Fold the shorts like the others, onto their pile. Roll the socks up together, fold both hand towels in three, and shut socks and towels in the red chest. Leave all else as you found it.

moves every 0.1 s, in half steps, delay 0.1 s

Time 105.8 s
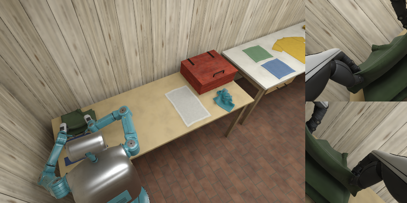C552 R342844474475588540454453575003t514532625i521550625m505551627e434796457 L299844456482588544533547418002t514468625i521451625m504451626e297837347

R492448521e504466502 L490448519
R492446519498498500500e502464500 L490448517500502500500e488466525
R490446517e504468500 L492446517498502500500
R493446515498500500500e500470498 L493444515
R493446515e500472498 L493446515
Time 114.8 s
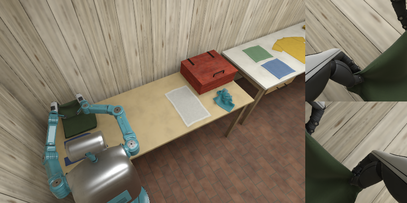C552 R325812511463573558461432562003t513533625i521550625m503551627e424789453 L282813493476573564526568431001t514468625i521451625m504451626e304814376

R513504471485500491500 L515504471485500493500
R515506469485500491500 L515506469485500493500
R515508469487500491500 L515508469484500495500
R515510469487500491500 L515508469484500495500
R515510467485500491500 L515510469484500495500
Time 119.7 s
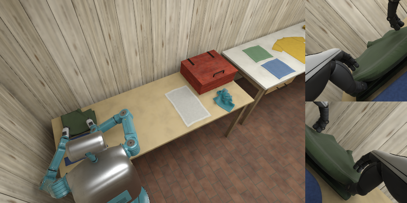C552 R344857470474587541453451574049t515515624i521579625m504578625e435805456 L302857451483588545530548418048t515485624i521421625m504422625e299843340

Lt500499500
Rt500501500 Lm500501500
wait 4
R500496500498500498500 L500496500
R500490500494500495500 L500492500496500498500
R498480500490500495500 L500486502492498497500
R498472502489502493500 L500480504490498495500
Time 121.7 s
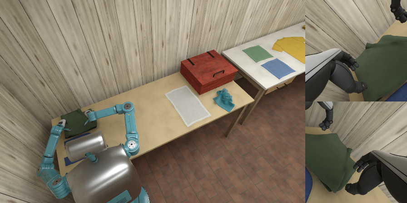C552 R353833471494599510439488579047t515516624i521578626m504578625e442785458 L304837454495599515533516407047t515484624i521422625m504422625e296826359

R537458507487492491500 L513458513482504494500
R538462505491490493500 L515458511484504495500
R540464506494490495500e536480499 L517458510488504497500
R541466508496490496500e538478497 L519462508492504497500
R541466508496490496500 L520464506492502497500
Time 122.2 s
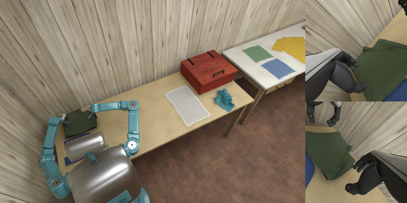C552 R363822472500600501432499574047t515516624i521578626m504578625e452780458 L308826456499600501530501404047t515484624i521422625m504422625e299815371

R543466508496490496500 L522462504492502497500
R545470508494490495500 L528464502494502497500
R547472510495492493500 L530464503494502497500
R545474508496492496500 L528468502494502499500e509464517
R541478508496492496500 L526470500494502499500e503460512
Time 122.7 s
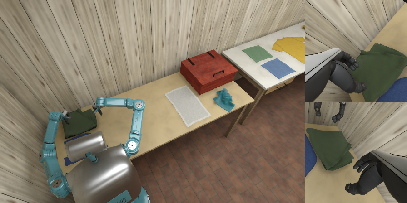C552 R375814474504600497426505567047t515516624i521578626m504578625e463776457 L315816457502600495528495404047t515484624i521422625m504422625e303807377

R534482507496492496500 L522476500e499464508
R526486506 L518484500496500498500e500472504
R516492503498498498500 L510490499
R508498501
hold
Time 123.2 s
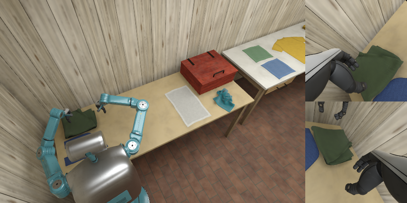C552 R383810475507600495423509563047t515516624i521578626m504578625e469776456 L320811457503600492527491404047t515484624i521422625m504422625e303799379

R500500502500500500500
hold
R500500500
B498496500
B494486502
B488472504
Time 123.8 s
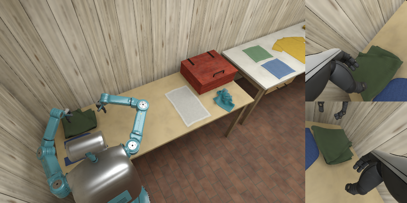C552 R384810476507600495423509563047t515516624i521578626m504578625e470776456 L320811457503600492527491404047t515484624i521422625m504422625e304799379

L508498503 B483460506
B480452507
B479450507
B480453507
B484462506
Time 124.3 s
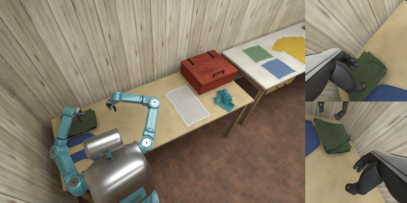C552 R404810479507600495422509562047t515516624i521578626m504578625e491776461 L341811458503600492529491405047t515484624i521422625m504422625e326798380

B489474504
B495488501
hold
hold
hold
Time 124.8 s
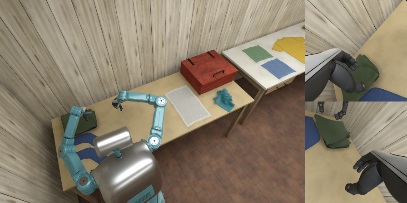C552 R415810480507600495421509561047t515516624i521578626m504578625e503776464 L353811460503600492530491405047t515484624i521422625m504422625e339798382

hold
hold
hold
R491504489t500501500i500498500m500499500 L491504493500504500500t500499500i500501500m500501500
R484506478t500505500i500495500m500495500 L483508484502508500500t500495500i500505500m500505500
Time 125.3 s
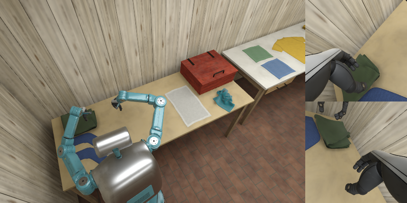C552 R415810480507600495421509561047t515516624i521578626m504578625e502776464 L352811459503600492530491405047t515484624i521422625m504422625e339798381

R473512467502498502500 L472514473502512500500m500504500
R466516459502496502500m500499500 L465518467502516500500t499500500i500500501m499500500
R462520450502496502500t501514498i500491498m500496499 L459524464504520500500t500492499i500504500m500502500
R459524444502496502500t500502500i500498500m500499500 L453526462504522500500t500499500i500502500m500501500
R457528444502496504500t500497500i500502500 L451528460502524500500t500494499i500505499m500503499
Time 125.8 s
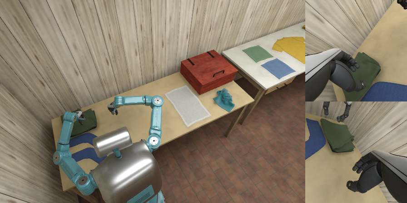C552 R406814470506600497420506559029t516526623i521569625m504573625e497776465 L344816452501600494516494401036t515478624i521427625m504426625e332804373

R459528444e460498500 L453530462502524500500t500502500i500499500m500500501
R461530446500498504500 L455532464504522498500m500500501
R463530446502496504500 L455532466504522498500t500503501
R465536447502496502500 L453534468504522500500
R464534449502496502500 L453534470504522500500
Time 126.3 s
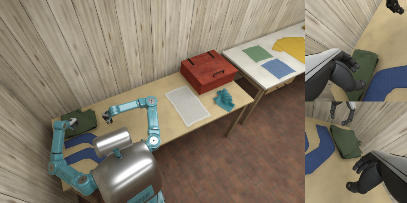C552 R395823455503600498418503557037t515521624i521573625m504573625e486777465 L331824442501600497494497400037t515479624i521427625m504427626e325811359

R466534449502496504500 L455536470502524500500
R468536449 L454536472502524500500
R470538449500496502500e454514494 L454538476502524500500
R470540451502496502500e455510492 L452540478502524500500
R470542451 L454540478502524500500
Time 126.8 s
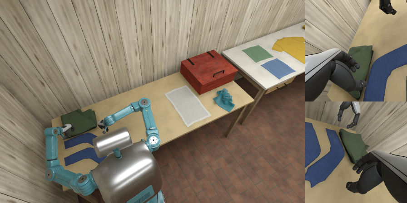C552 R387833442501600500416501554037t515520624i521573625m504573625e473781464 L318834435500600500473500404037t515479625i521427625m504427626e322816350

R472542451500498502500 L456540478500526500500
R474548452500496500500 L456544480500528500500
R476550456 L457546482500526502500
R480548458500498500500 L461544483500524502500
R483542462 L465538485500522502500
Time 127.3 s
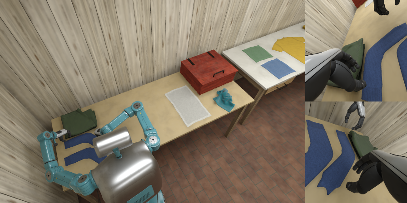C552 R379845429500600500414500552037t515520624i521573625m504573625e460787461 L306846429500600500451500413037t515479625i521427625m504427626e321817349

R486534473500498500500 L473530492500518500500
R490526481 L480522494500512500500
R495514490 L490512497
L496504498500502502500
hold
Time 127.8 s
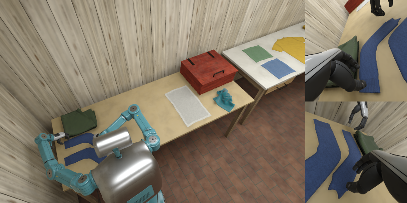C552 R377852423500600500414500551037t515520624i521573625m504573625e454793458 L301852427500600501441501420037t515479625i521427625m504427626e322815352

hold
R498510500 L500510500
R496520502 L500520500
R496528502e498512500 L500528502498500500500
R496532504498500502500e498512498 L500530502
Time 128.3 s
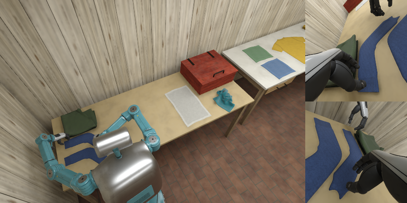C552 R376855424500600500414500551037t515520624i521573625m504573625e453794458 L301855427500600500440500420037t515479625i521427625m504427626e323816352

R494532503e498518498 L500532502
R494532503e496520496 L500534502
R494534501 L500536500
R496532502 L498532500
R496530504 L498528500
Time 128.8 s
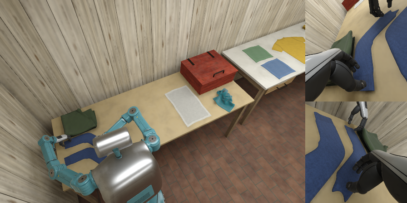C552 R374864424500600499414500551037t515520624i521573625m504573625e453799457 L301864428500600500440500420037t515479625i521427625m504427626e324819353

R496524504 L500524502
R498514502500498500500 L500516502
hold
hold
hold
R500502500
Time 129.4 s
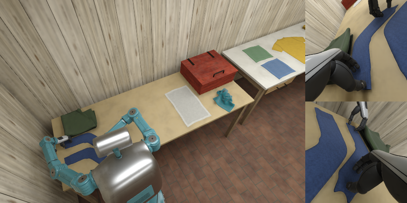C552 R374868425500600499413500550037t515520624i521573625m504573625e452802456 L301868428500600500440500420037t515479625i521427625m504427626e325820354

R500504500 L500502500
R500504500 L500504500
R500504500 L500504500
R500506500 L500504500
L500504500
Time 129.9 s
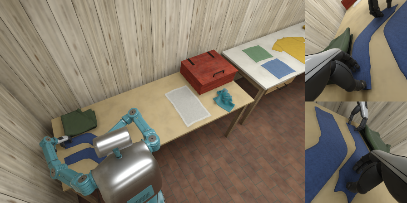C552 R374869425500600499414500550037t515520624i521573625m504573625e452803456 L301869428500600500440500420037t515479625i521427625m504427626e325820354

R500504498 L500506500
L500506500
R500502500
hold
Lm500499499
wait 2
R498502500t500504500i500496500m500496500 L500502500t500494500i500504500m500504500
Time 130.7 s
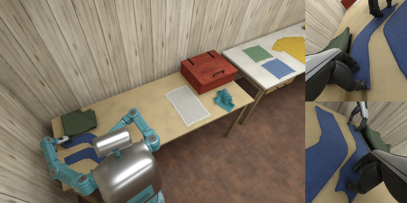C552 R374869425500600499414500550037t515520624i521573625m504573625e452804456 L301870428500600500440500420038t515480625i521427625m504427625e326821355

R496504502 L502504502
R496504504i500496500m500496500 L504506504t500495500i500505500m500504500
R496504504t500503500i500496500m500496500 L504506504t500495500i500505500m500504500
R494504503i500496500m500496500 L504506504t500495500i500504500m500504500
R494504503t500503500i500496500m500496500 L504508504t500495500i500505500m500504500
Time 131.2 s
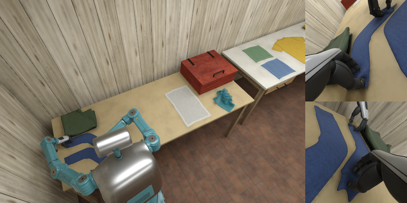C552 R373870425500600500413500550028t515525624i521567625m504567625e452804456 L301870429500600500440500420025t515473625i521433625m504433625e326821355

R496506504t500503500i500496500m500496500 L504506504t500495500i500505500m500504500
R496506504t500503500i500496500m500496500 L504506504t500495499i500505500m500504500
R494506503t500504500i500496500m500496500 L503506506t500495500i500505500m500504501
R494506503i500496500m500496500 L503506506t500495500i500505500m500504500
R496504504t500504500i500496500m500496500 L502506504i500505500m500505500
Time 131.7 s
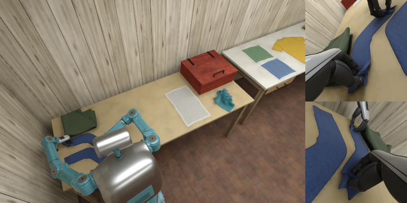C552 R371870426500600499413500550018t515528624i521560625m504561625e451804456 L302870430500600500440500420011t515466625i521440625m504439625e326821356

R496504504t500504500i500497500m500496500 L502508504t500495500i500505500m500505500
R496506504t500504500i500496500m500496500 L502506502t500495500i500505500m500504500
Rt500504500i500496500m500496500 Lt500494500i500505500m500505500
Rt500505500i500496500m500496500 L500508500t501493500i500506500m500505500
Rt500505500i500496500m500496500 Lt501492499i500507499m500505500
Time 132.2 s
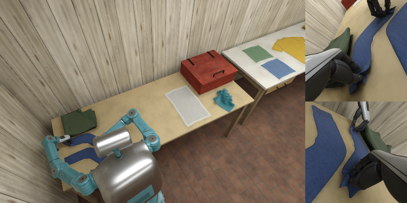C552 R370870427500600499413500550007t515533624i521555625m504555625e451804455 L303870431500600500440500420001t514462626i521446626m504446626e327821357

Rt500505500i500496500m500496500 Lt501496498i500507498m500506499
Rt500505500i500496500m500496500 L498508500t501496498i499504499m500505499
Rt500506500i500495499m500495500 L498508498t502479493i498512496m500506497
R500506502t500502500m500495500 Lt504464485i497519491m501509494
Rt501517494i499490496m500495497 Lt506454477i496527486m501513492
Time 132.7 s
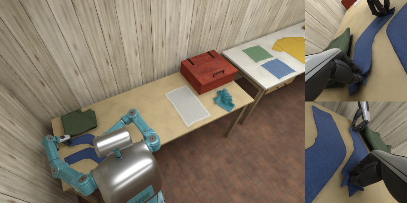C552 R370869427500600499413500550000t515536626i521550626m504550626e451804455 L303870431500600500440500420000t514463626i522449626m504449626e327821357

Rt503532486i498481491m501490494 Li496528485
R500506500t505542478i497474486m501487492
Ri497474486
hold
hold
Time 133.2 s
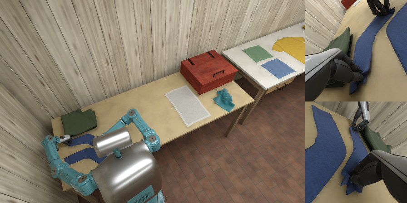C552 R370870427500600499413500550000t516537625i521550625m506549625e451804455 L303870431500600500440500420000t515462626i522449626m509448626e327821357

Ri497473485
R500500500m499487492 L500502498
R502488496 L501490494
R503478494 L501480492
R503472492502502500500 L501472492
R503472492 L501470492m496513492
R501472494 L501472492
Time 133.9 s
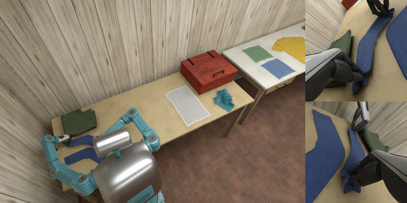C552 R371865425500600500414500551000t516537625i521550625m505548625e451802455 L303865429500600500440500420000t515462626i522449626m509448626e325821354

R501472494 L501472494
R503472494 L501472494
R503478494 L501478494
L500490496
hold
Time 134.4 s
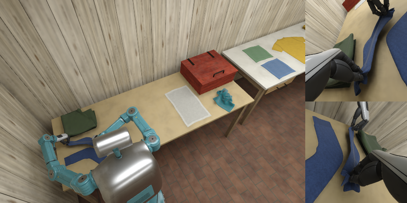C552 R371858424500600500414500551000t516537625i521550625m505548625e450798456 L303859428500600500440500420000t515462626i522449626m509448626e324819352

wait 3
B499501500
B491503500
B477506500
L502498496500498500500 B462509500
B453511500
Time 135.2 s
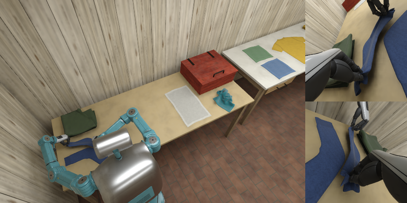C552 R372859420500600500414500551000t516537625i521550625m505548625e452798451 L304859424500600499440500420000t515462626i522449626m509448626e325819347

B452512500
B458511500
B470508500
B486503500
hold
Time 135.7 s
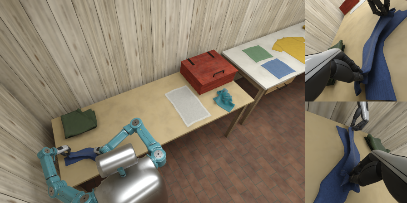C552 R380858398500600500414500551000t516537625i521550625m505548625e460798429 L312858402500600500441500419000t515462626i522449626m509448626e333819325

hold
hold
hold
hold
hold
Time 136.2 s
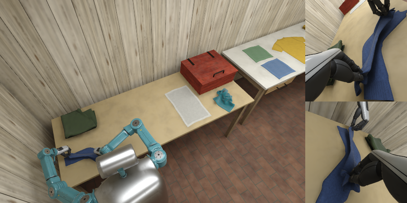C552 R381858396500600500414500551000t516537625i521550625m505548625e460798429 L313859400500600500441500419000t515462626i522449626m509448626e333819324

hold
hold
R500504496 L500504496
R501508490 L501508492
R501512486 L503510488
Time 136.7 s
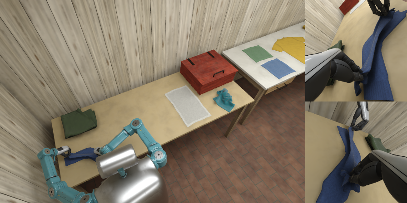C552 R381859396500600500414500551000t516537625i521550625m505548625e460798428 L313859400500600499441500419000t515462626i522449626m509448626e333819324

R499512484 L503512486
R499514486 L503516486
R501516488 L501516488502502500500
R503518488 L501518488
R503518488 L501516490
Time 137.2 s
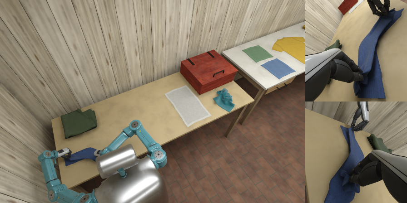C552 R381862392500600500414500551000t516537625i521550625m505548625e458801427 L314863397500600500441500419000t515462626i522449626m509448626e333822320

R501518490 L503518490
R501518492 L503518492
R501516492 L501516494
R503514494 L501512494
L500508496
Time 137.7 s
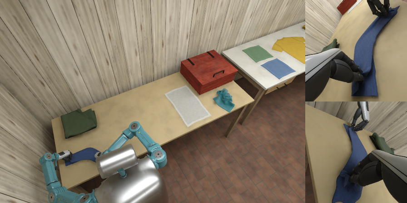C552 R381867390500600500414500551000t516537625i521550625m505548625e457804425 L314867394500600500441500420000t515462626i522449626m509448626e333825317

hold
hold
hold
R502500498t504536481i497477488m500491494 L500500498t505461480i497524488m496512493
R504502498t501516492i499495496m499504498 L498500496t502483492i499506496m496500497
R504502496t499491498i500516500m498520501 L496500496t501509498i500485500m498486500
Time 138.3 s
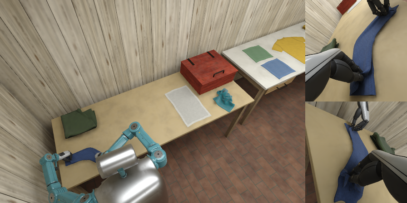C552 R382868389500600500414500551000t516537625i521550626m506549625e457805425 L314868394500600500440500420000t515462626i522448626m507448626e333825316

R504500496t499482500i500523500m497524501 L494502495t501519499i500479500m500481500
R506500497t500477501i500524500m498520501 L494500495t501523499i499477499m500479500
R506500499t500487501i500512500m499509500 L497500494t500514500i499488499m500489500
R506502497t500496500i500503500 L497500494t500504500i500497500m500497500
R504502496 L496502496
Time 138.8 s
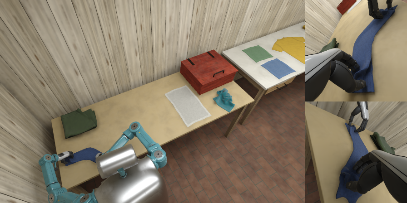C552 R383868389500600500414500551038t515520624i521574625m504573625e458805426 L313868393500600500440500420038t515479624i521426625m504426625e333825316

R504500496t500501500 L496500496
R504500496 L496500496
R506500497 L497500494
L497500494
R504496498e500490502 L498486496
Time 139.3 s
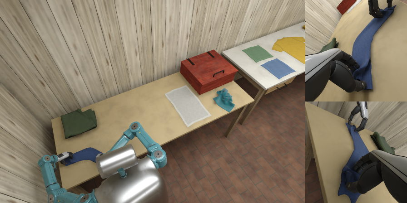C552 R385868388500600500414500551040t515519624i521574625m504575625e458806426 L312868391500600500441500420040t515481624i521426626m504426625e333825315

R502492498 L500472498
R500486498 L502462496
R500484500 L505460494
R500482500 L505460490500498498500
R502484500 L509466487502496498500
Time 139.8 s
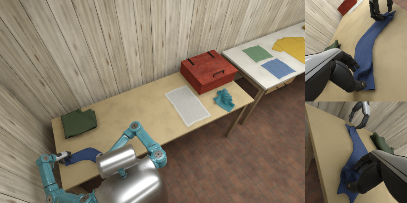C552 R385866387500600500414500551040t515519624i521574625m504575625e458804426 L312861390500600500441500420040t515481624i521426626m504426625e331823313

R502484498 L516470481504496496500
R502484498 L520472478504496496500
R500482500 L527476472504496496500
R500482500 L533478469504496496500
R502484500 L537482465502496496500
